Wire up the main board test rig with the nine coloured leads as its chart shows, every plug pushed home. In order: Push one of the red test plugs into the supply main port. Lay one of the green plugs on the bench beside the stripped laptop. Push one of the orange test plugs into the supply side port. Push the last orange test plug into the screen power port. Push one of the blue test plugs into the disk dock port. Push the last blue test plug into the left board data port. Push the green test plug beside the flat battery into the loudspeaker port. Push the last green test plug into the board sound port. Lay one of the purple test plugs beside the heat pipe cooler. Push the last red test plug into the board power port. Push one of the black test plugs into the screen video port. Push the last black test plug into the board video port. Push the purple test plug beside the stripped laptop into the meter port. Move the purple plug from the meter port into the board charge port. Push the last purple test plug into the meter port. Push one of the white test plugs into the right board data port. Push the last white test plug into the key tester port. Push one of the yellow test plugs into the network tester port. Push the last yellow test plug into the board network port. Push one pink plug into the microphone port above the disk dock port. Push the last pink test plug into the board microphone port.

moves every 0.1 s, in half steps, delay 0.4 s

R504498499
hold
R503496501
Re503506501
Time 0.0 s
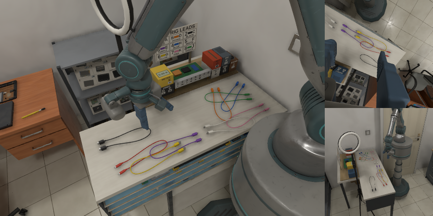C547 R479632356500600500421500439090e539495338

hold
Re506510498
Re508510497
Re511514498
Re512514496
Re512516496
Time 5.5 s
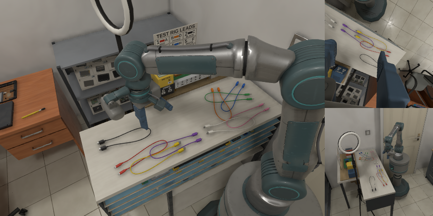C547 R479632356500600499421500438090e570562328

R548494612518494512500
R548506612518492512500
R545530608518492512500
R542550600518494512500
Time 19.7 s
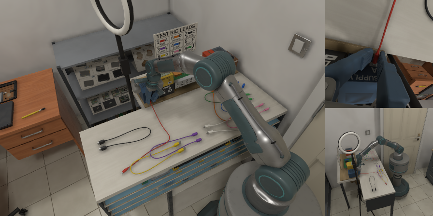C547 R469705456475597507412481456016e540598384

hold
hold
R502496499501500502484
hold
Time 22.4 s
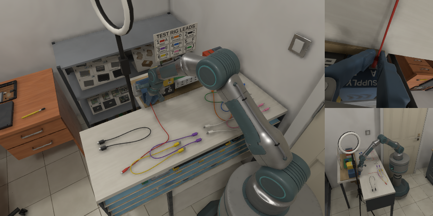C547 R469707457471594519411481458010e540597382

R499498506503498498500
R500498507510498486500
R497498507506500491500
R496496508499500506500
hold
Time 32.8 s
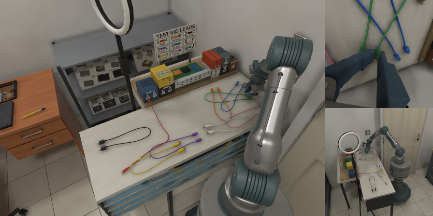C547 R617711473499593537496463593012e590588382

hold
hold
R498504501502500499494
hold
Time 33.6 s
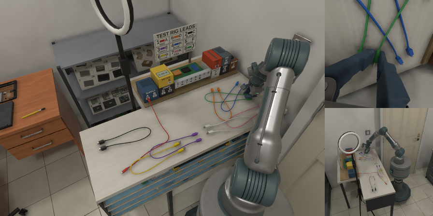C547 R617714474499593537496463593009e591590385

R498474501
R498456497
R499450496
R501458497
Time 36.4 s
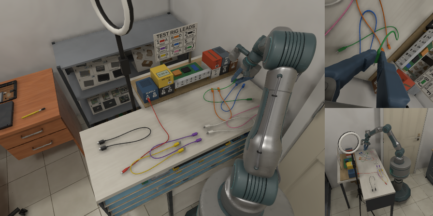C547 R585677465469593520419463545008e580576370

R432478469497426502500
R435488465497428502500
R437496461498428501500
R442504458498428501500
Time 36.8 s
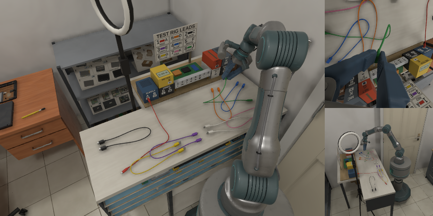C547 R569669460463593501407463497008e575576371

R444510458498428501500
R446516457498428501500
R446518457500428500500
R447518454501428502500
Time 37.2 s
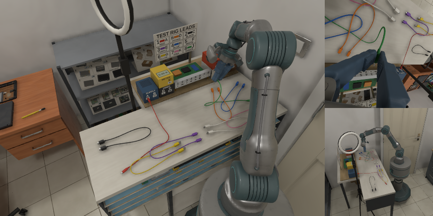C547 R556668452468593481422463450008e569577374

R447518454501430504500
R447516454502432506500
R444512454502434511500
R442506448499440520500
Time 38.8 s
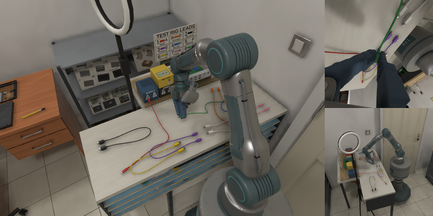C547 R514694411509591460562463430008e540577368

R497546495505492497500
R502524499503500501500
hold
hold
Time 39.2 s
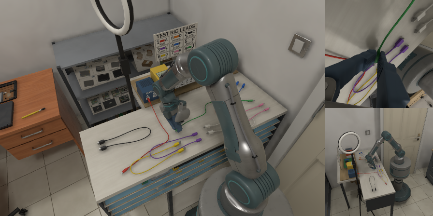C547 R510710406528593476572463441008e529581368

R502496499
hold
hold
R503498501
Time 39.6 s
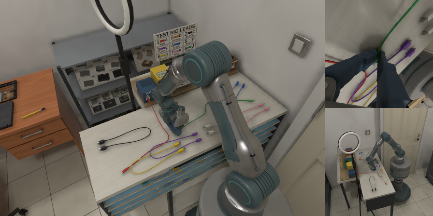C547 R510714406528593477572464440008e528582369

hold
R503498501
hold
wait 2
R502498499500500500509
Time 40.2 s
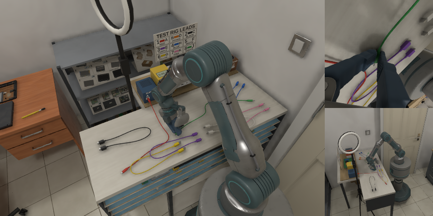C547 R510714406528593477572464440008e528582369

hold
hold
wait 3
R500492500
R498484501
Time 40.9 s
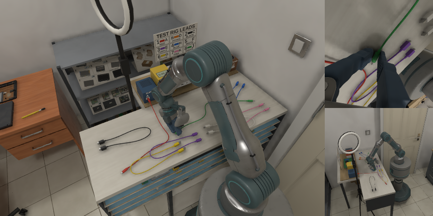C547 R510714406528593477572464440017e528582369

R495472503
R492464506
R493470505
R497484502
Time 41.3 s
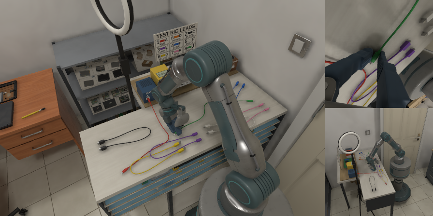C547 R510713406528593477572464440017e529581369

hold
hold
hold
R511464512501512502540
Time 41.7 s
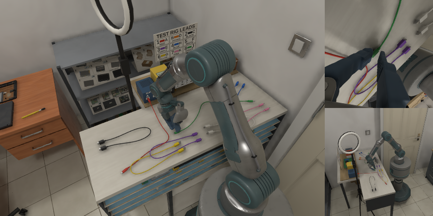C547 R508707407528593477572464440017e529580367

R520428525502524503540
R527398535503534505540
R529390538505538504524
R532386543505542504500
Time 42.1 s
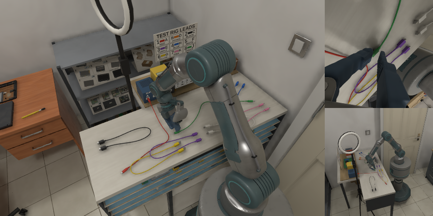C547 R509705408527593476570464438018e531579366

R535390547505544504500
R542408558505554504500
R548432569508564504500
R553462577509572503500
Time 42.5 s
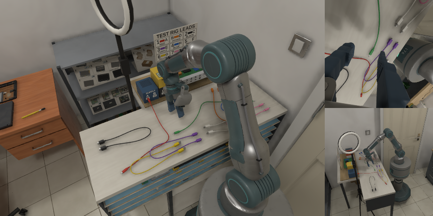C547 R514682417517595473552469420060e542572361

R556486578511574502500
R557498580513572501500
R557500580513572498500
R556498581512572496500
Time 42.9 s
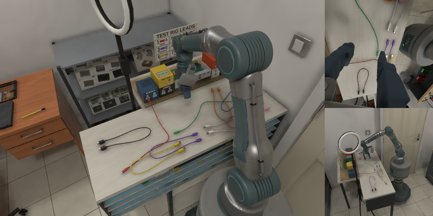C547 R524667431501597474513475404060e550572362

R556500581512572496500
R558502581514572495500
R558508581513572494500
R556528578510570490500
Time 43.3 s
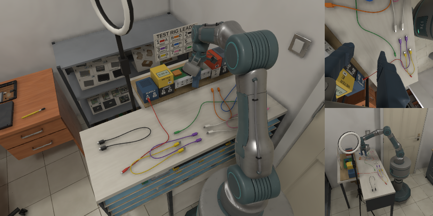C547 R536667449491598484461482410060e556574369

R554556575510568490500
R547582565509560492500
R541600552507550493500
R533602545504542492500
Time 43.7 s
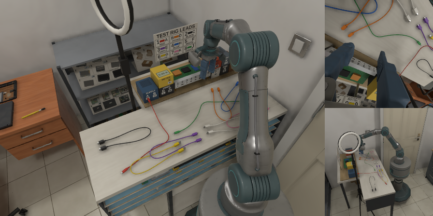C547 R548670466490599497420490441060e560579377

R529594538504536492500
R523576530505528494500
R516556520505520497500
R508528512503512498500
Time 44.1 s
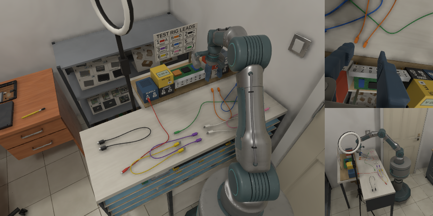C547 R557690479495600502403496476060e562589388

hold
hold
hold
hold
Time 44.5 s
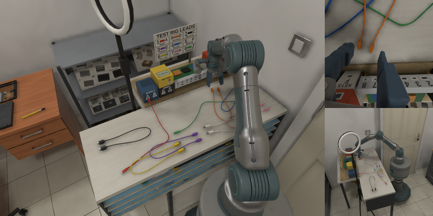C547 R562702484499600504400499492060e563596395

hold
R498498497
R497498495
hold
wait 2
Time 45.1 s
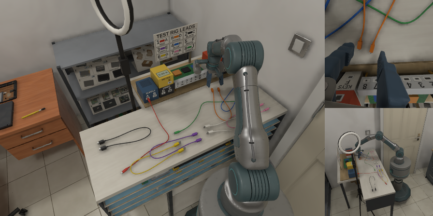C547 R561703484499600505400500492060e563596395

R506512491502500499460
R511528485503500498460
R514532481504500499460
R511526485504500499500
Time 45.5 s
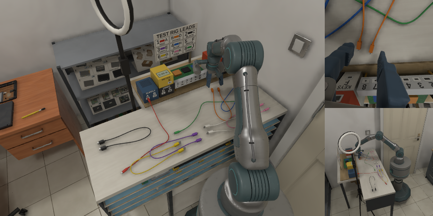C547 R561703484499600505400500492060e563596395

R506522491503500498468
R502524496
R499520498
R499516496501500502500
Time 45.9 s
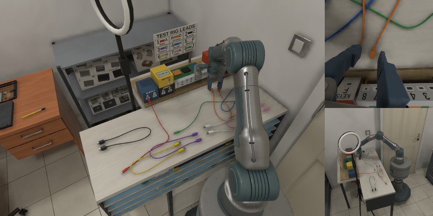C547 R564709482500600508400501492020e564595394

R499506496500500507500
R501504497499500513500
R503502498498500518500
R508502497498500518500
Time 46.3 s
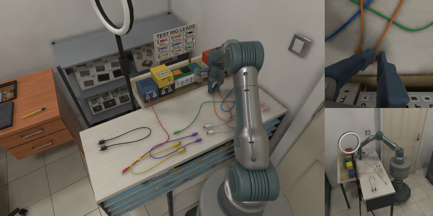C547 R564713481500600509400501492011e564597396

R511504498499500516500
R511506498497502514500
R507508495498502521500
R504510495497500531500
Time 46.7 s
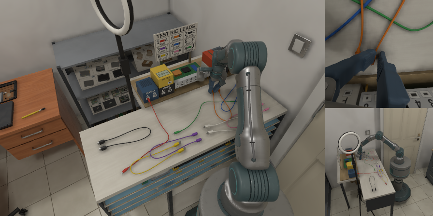C547 R565713482490599508401491492010e568597396

R504514495
R508514497
R508516497
hold
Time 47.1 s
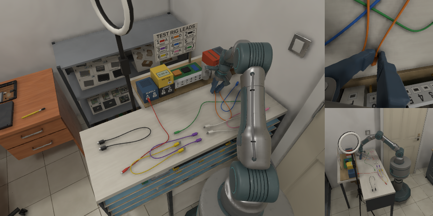C547 R567714482475597507403476493012e574599397

hold
R505516497498500501494
R505516497498500501494
R507516495498500501494
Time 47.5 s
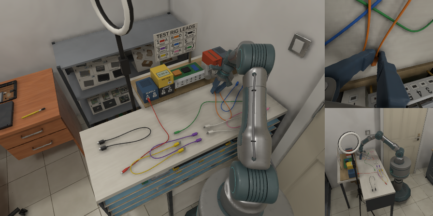C547 R567714482472596507404473492011e575600398

hold
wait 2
R507510495
R505500497
R505484497
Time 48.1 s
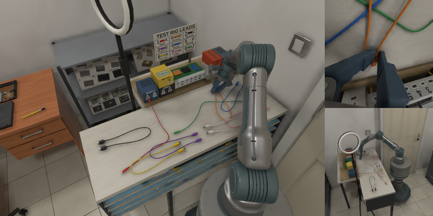C547 R567714482472596507404472492010e575600398

R502464496
R499452496
R498456497
R498470497
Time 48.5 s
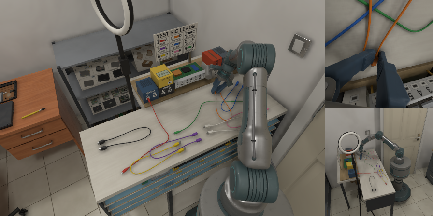C547 R568713482472596506404472492010e575600397

R499484498
hold
hold
hold
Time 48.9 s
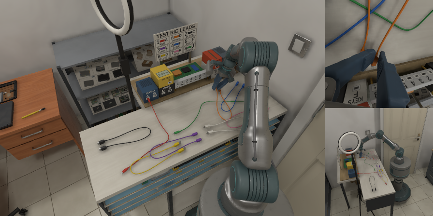C547 R568705482472596506404472492011e575596395

R479480483500486500500
R457462469500470500500
R438444455500458500500
R428436448500450500500
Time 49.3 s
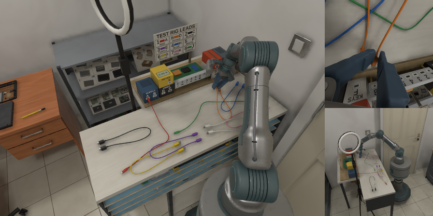C547 R568705482472596506404472492011e575596395

R420434443499448498500
R417440443497450499500
R411450442498458501500
R409462441498468501500
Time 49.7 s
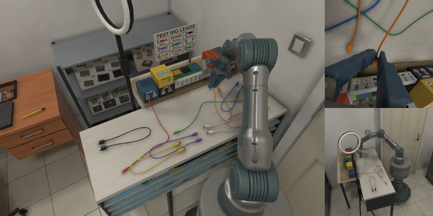C547 R557695474471596499410473466011e569590389

R403474440498480501500
R401488442498490501500
R400496443501498504500
R398500447506506508500
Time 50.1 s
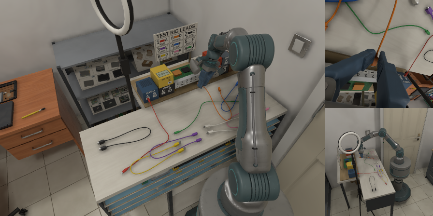C547 R538684462474596490425473440011e560582381

R394498456514516520500
R395496470523526533500
R404500488524532542500
R416510502517534542500
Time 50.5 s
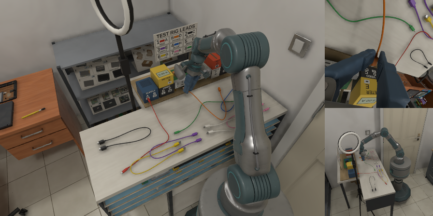C547 R517683450472596490427472438011e553577373

R428538508489522522500
R438564509461504503500
R445576519455494495500
R456568528465492495500
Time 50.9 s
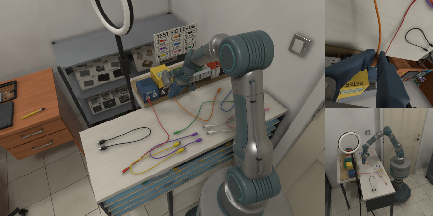C547 R496684446449585511424461449010e550573365

R469546533482496498500
R481528532
R491512518501500502500
hold
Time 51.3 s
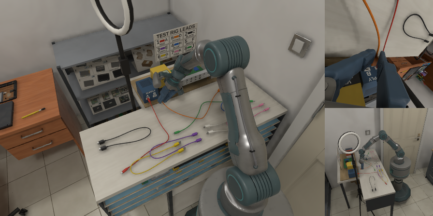C547 R484699450450586487423450461010e542588384

hold
hold
hold
hold
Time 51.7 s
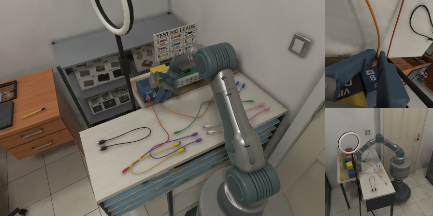C547 R481703455450585484424448461010e539594390

R500498500
hold
R502498499
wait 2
R499494506501502502500
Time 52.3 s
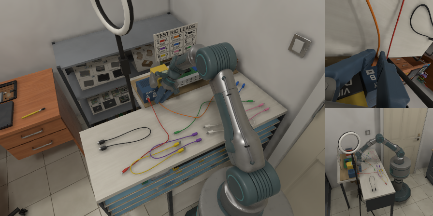C547 R481703455450585484423448461010e539595390

R497492514501504502500
R496494515
R495498513
R492498510504502502500
R496500508505504504500
